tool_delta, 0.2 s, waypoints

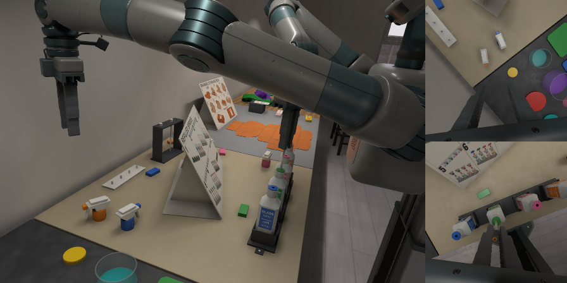R 247 300 808, 1 100 1, 78 -1 63, 13. L -322 245 659, 0 100 0, 63 0 -78, 49. Base. Camera 563, 3 36 93, 100 -9 0

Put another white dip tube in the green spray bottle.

R500500560500500500499 L500500500 B500500500
